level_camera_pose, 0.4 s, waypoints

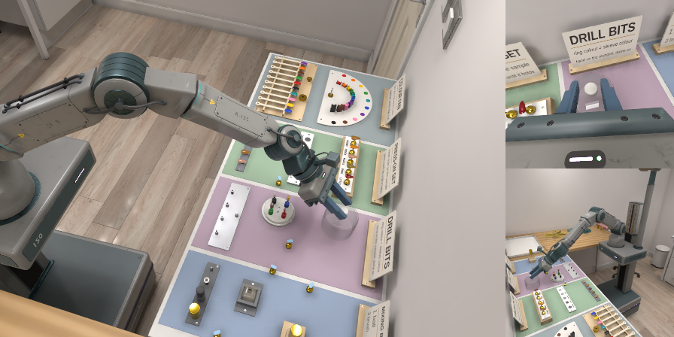R 261 794 513, 71 62 -34, -43 0 -90, 34. Base. Camera 877, 4 79 62, 100 -6 0
R565699378571562466457500410034 B500500500

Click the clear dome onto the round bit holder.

R565700378
